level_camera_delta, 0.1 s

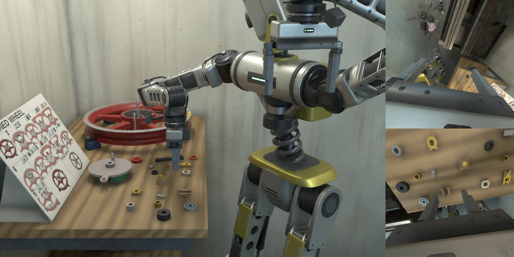R -58 516 1198, 0 100 0, 1 0 100, 55. L 200 183 777, 0 100 0, -99 0 -11, 110. Base. Camera 616, 0 32 95, 100 1 0

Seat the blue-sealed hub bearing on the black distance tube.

R517512452499500500500 L500500500 B500500500
